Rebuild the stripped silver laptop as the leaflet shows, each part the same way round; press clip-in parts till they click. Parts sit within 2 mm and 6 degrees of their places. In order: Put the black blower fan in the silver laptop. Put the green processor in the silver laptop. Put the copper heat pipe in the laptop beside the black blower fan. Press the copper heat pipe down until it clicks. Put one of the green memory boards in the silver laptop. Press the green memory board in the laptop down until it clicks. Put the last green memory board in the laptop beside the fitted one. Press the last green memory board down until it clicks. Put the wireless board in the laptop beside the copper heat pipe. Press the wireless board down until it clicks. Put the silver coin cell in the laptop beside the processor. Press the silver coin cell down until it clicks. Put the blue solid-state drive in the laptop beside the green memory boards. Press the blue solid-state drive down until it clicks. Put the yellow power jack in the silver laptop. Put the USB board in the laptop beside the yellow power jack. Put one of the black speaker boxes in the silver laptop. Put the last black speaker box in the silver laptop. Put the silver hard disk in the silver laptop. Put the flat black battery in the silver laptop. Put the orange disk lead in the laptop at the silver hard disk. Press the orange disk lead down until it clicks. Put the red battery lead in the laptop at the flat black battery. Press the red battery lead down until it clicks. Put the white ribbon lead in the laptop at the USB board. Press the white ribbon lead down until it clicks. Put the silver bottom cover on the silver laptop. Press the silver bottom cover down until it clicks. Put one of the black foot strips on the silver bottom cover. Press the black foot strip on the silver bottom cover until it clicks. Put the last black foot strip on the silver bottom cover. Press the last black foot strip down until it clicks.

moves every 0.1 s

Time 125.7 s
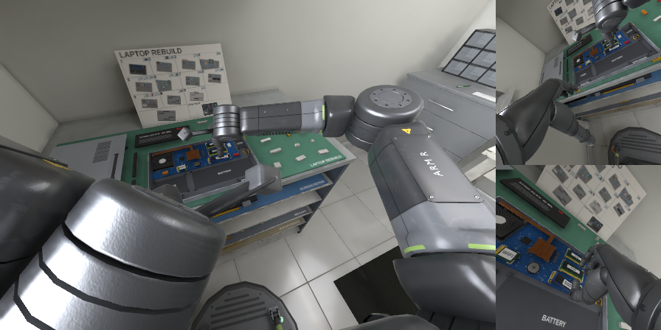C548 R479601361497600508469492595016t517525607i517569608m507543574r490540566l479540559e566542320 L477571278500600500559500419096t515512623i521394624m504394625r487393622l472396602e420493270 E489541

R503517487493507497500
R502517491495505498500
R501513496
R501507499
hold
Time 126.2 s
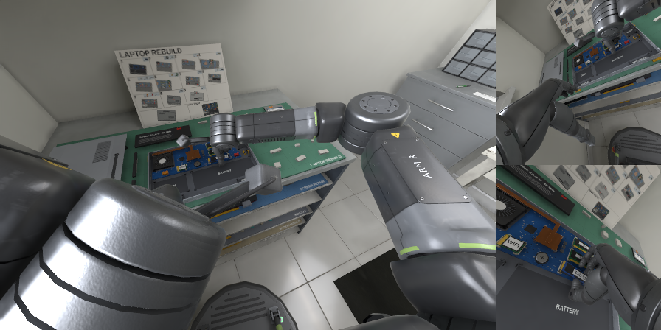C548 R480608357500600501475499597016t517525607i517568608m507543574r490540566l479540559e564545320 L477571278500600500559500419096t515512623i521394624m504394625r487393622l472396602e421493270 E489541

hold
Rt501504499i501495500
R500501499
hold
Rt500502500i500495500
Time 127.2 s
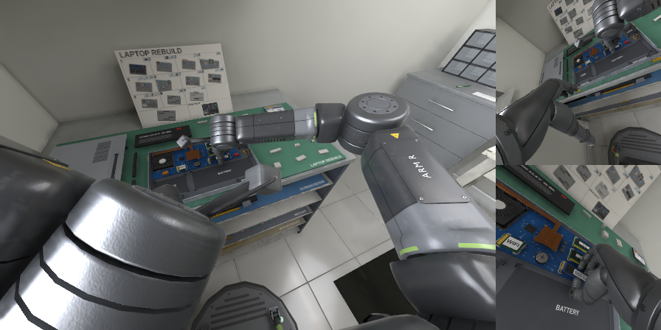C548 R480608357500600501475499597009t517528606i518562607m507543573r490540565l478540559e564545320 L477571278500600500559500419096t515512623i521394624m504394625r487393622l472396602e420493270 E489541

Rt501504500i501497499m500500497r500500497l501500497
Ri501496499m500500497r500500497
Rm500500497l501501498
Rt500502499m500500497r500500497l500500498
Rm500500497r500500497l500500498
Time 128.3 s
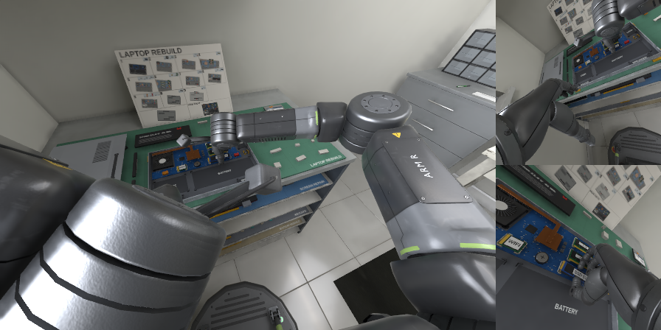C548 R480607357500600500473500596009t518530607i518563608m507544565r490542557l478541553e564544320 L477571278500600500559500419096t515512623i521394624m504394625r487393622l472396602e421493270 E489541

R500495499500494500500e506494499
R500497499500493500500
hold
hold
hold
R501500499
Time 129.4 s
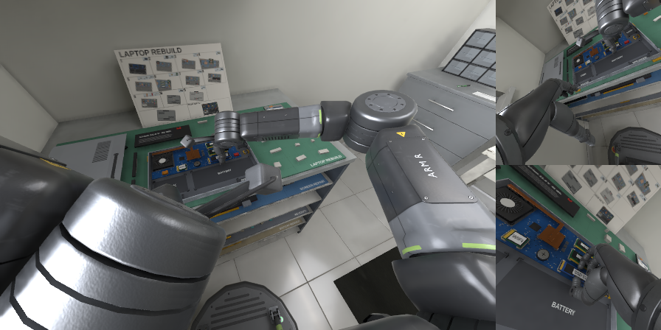C548 R480608357500600500466500594009t518530607i518563608m507544564r490542557l478541552e566544320 L477570278500600500559500419096t515512623i521394624m504394625r487393622l472396602e420493269 E489541

hold
R500500499
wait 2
R500500499t500501499i500498499
Rt500500501i500499500
Rt500499500i500501500
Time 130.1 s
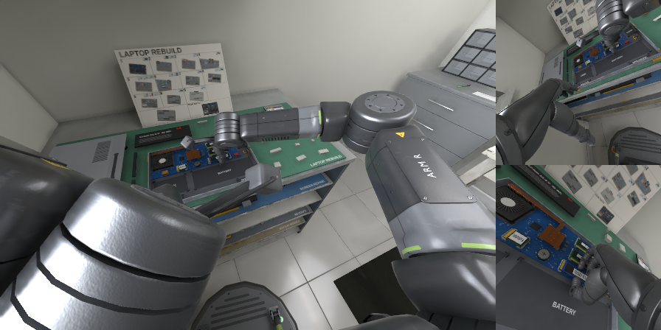C548 R480608357500600500466499594009t518530607i518563608m507544564r490542557l478541552e566544320 L477570278500600500559500419096t515512623i521394624m504394625r487393622l472396602e420493270 E489541

R500498499t500498500i500502500
R500495499t500497500i500503500
R500492500t500496500i500504500
R498491504503500502500i499504500m500499503r500499502l500500502
R497492509507500503500m500500506r500497504l500500503
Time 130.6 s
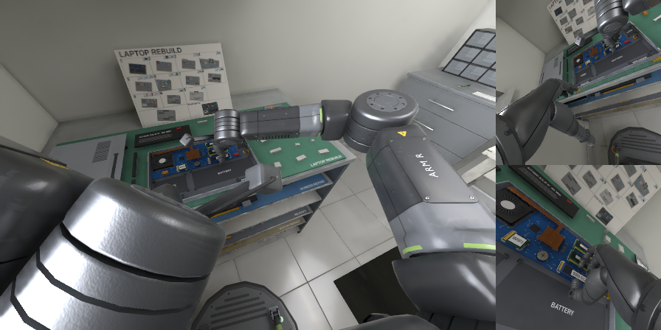C548 R480606357500600500466499594014t518526607i518566608m507544565r490542557l478541553e566543320 L477570278500600500559500419096t515512623i521394624m504394625r487393622l472396602e420493269 E489541

R496496511509500503500t499500500m500500506r500497504l500499503
R496501510508500503500m500500506r500499505l500500503
R497504506l500500502
R499505502502500501500m499500503r500501503
R500508500r500500502l500500501
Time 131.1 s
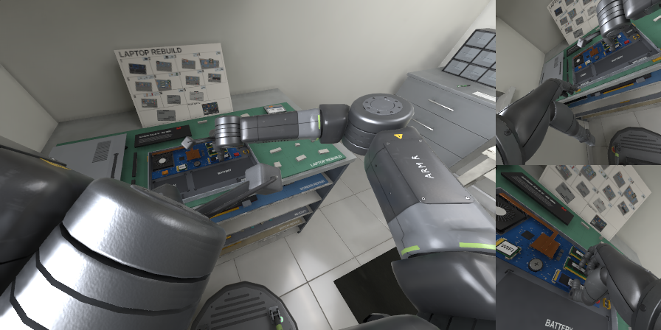C548 R478607362495599511466488593015t517525607i517568608m506543573r490540564l478541557e566546320 L477570278500600500559500419096t515512623i521394624m504394625r487393622l472396602e420493269 E489541

R500512499m500500501r500500502
R500516499
R500518500t501499502l501499502
R501519501t502498503
R501518502l501499501e500505500
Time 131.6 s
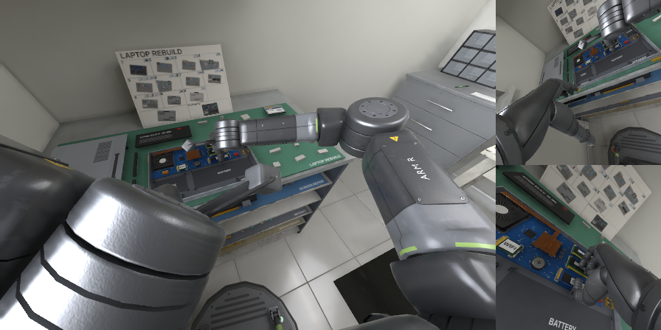C548 R477608363495599512466487593013t515528603i517568608m506543574r490540566l479540559e565547322 L477570278500600500559500419096t515512623i521394624m504394625r487393622l472396602e420493271 E489541

R501511502t503497504
R501503502t503496505
R501495501t503496505
R500488500t503496505
R500482499t502496504
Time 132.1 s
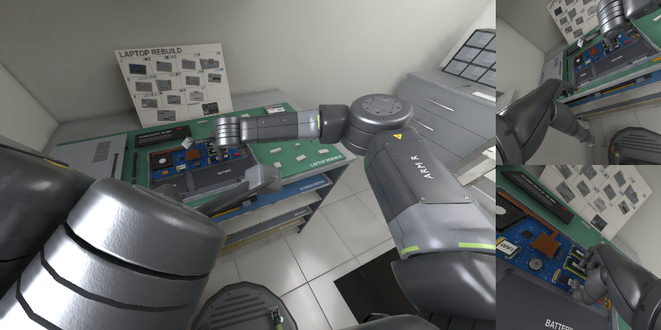C548 R478606362495599511466488593017t518525608i517568608m506543574r490540566l479539559e566545320 L477571278500600500559500419096t515512623i521394624m504394625r487393622l472396602e420493269 E489541

R500478498t500499500
R501482498t498502498
R500488499
R500493500t499502498
Re498496500
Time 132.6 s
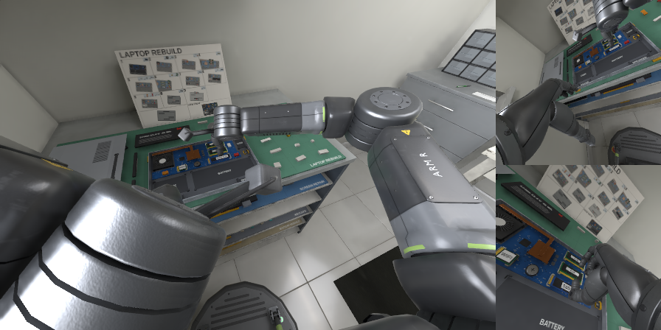C548 R478600362495599512466487593016t517525607i517568608m506543574r490540566l479539559e566542320 L477570278500600500559500419096t515512623i521394624m504394625r487393622l472396602e420493270 E489541

hold
hold
hold
R506496502500499500500t500504500i500496500
R513493505t500506499i501494498m500500499r500500499
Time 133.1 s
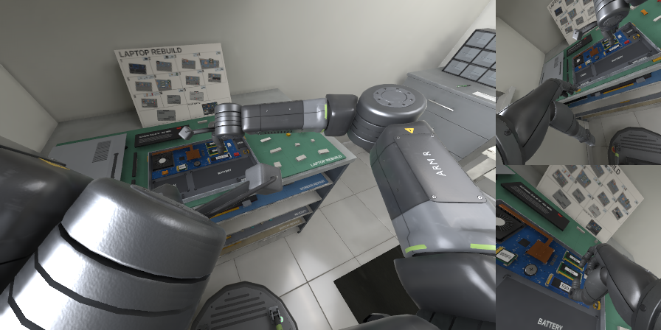C548 R480598363495599512466487593013t517527606i517566608m506543574r490540566l479539559e567541319 L477570278500600500559500419096t515512623i521394624m504394625r487393622l472396602e421493269 E489541

R525492511499497500500t500501500i500498500m499500500r500501500
R535495516498496499500t500502499i500496499r500500499e530497494
R545497521498495499500t501509496i502490496m500500498r500500498l500500498e538499491
R550498523498495499500t500499500i500499500m501500500r500500501l500500501e539500489
R553500525497494499500t500498501i499503501m500500501r500500501l500500501e538503488
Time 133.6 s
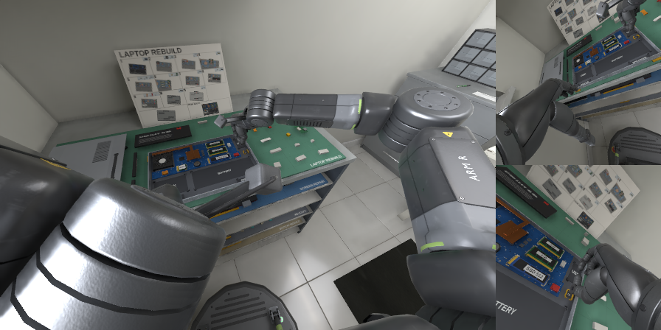C548 R499597372496600508459491591004t518532605i518560606m507543573r490540565l479539559e582540316 L477570278500600500559500419096t515512623i521394624m504394625r487393622l472396602e420493269 E489541

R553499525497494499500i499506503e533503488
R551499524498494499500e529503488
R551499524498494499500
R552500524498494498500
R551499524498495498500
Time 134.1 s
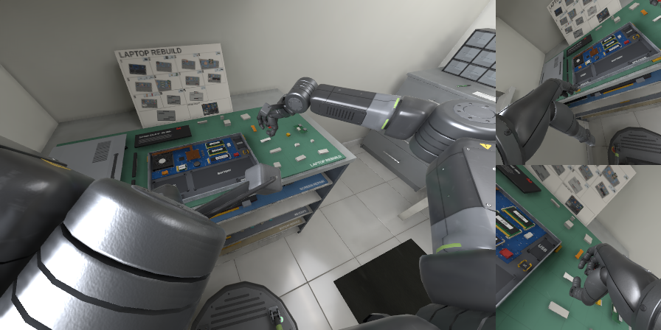C548 R525597384497600503449496586009t517530606i518564608m506543574r490540566l479539560e596542310 L477570278500600500559500419096t515512623i521394624m504394625r487393622l472396602e420493270 E489541

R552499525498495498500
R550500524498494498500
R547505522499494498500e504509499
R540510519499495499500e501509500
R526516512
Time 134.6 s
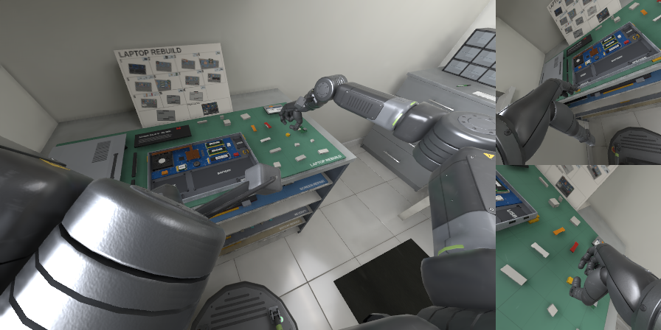C548 R549600395499600500442499582009t517530606i518564608m506543574r490540566l479539560e600547308 L476570278500600500559500419096t515512623i521394624m504394625r487393622l472396602e420493269 E489541

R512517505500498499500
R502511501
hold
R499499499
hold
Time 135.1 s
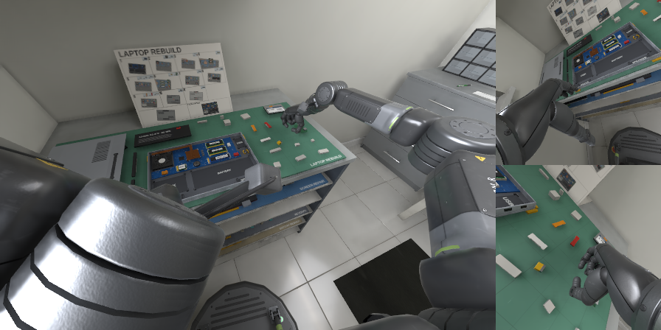C548 R550604396499600500441500581009t517530606i518564608m506543574r490540566l479539560e600550308 L476570278500600500559500419096t515512623i521394624m504394625r487393622l472396602e420493269 E489541

hold
R499492499
R497484497
R490478488
R483480478
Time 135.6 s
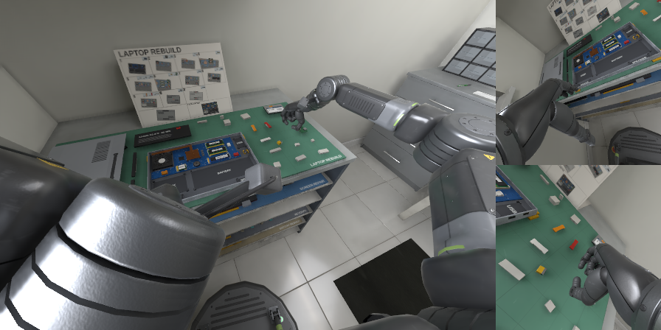C548 R548599393500600500441500581009t517530606i518564608m506543574r490540566l479539560e601548307 L476570278500600500559500419096t515512623i521394624m504394625r487393622l472396602e420493269 E489541

R478492471
R478506471
R484516480e504500497
R492517491
R497511497
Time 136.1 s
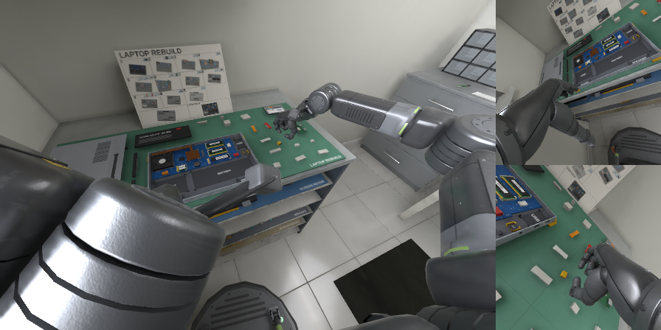C548 R541604385500600500441500581009t517530606i518564608m506543574r490540566l479539560e604546305 L476571278500600500559500419096t515512623i521394624m504394625r487393622l472396602e420493270 E489541

hold
hold
hold
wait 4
R499490499500501500500
R500482501500502500500
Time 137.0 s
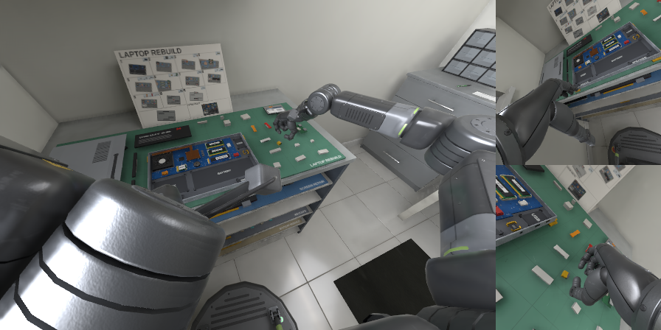C548 R541602385499600500442500582009t517530606i518564608m506543574r490540566l479539560e604547305 L476571278500600500559500419096t515512623i521394624m504394625r487393622l472396602e420493270 E489541

R504474509500506500500
R509473517500510500500
R511478520500512500500
R510488517500510500500
R506495510500506499500
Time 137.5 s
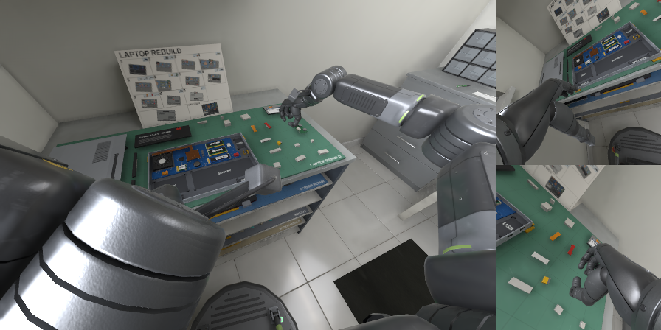C548 R545593393499600500455500589009t517530606i518564608m506543574r490540566l479539560e602543307 L476571278500600500559500419096t515512623i521394624m504394625r487393622l472396602e420493270 E489541

hold
hold
hold
B500499501
B501494511
B503485528
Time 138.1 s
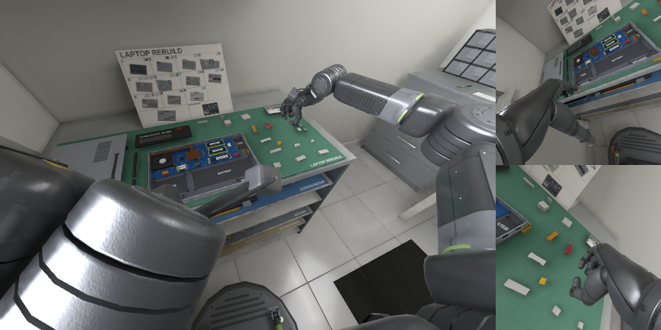C548 R546593393500600500456500590009t517530606i518564608m506543574r490540566l479539560e601543308 L477571278500600500559500419096t515512623i521394624m504394625r487393622l472396602e420493269 E489541

B505477545
B506473552
B505474548
B504481535
B502492516
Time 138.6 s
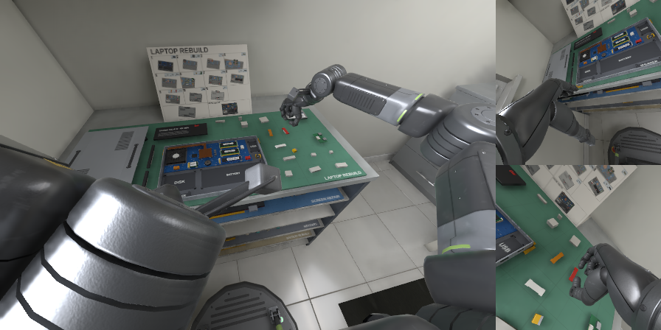C548 R545594393500600499456500590009t517530606i518564608m506543574r490540566l479539560e599543307 L476571278500600500559500419096t515512623i521394624m504394625r487393622l472396602e419493269 E489541

hold
hold
hold
hold
hold
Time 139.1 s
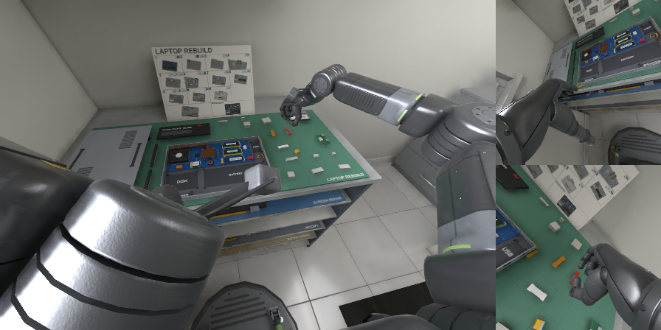C548 R546593393500600500456500590009t517530606i518564608m506543574r490540566l479539560e601543307 L477571278500600500559500419096t515512623i521394624m504394625r487393622l472396602e421493270 E489541

hold
hold
hold
hold
hold
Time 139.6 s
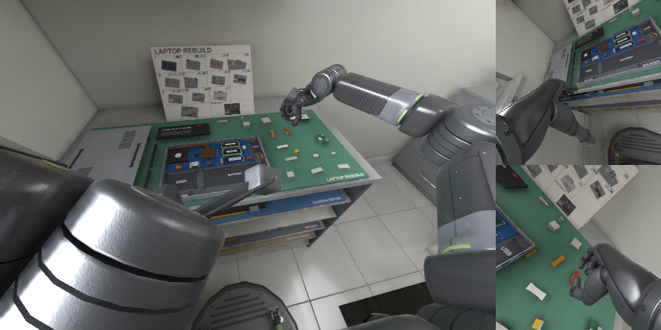C548 R546593393500600500456500590009t517530606i518564608m506543574r490540566l479539560e601543307 L476571278500600500559500419096t515512623i521394624m504394625r487393622l472396602e420493270 E489541

R501497496500494500500
R501496493500487500500
R503498487500477500500
R504500482500469500500
R506503479500462500500
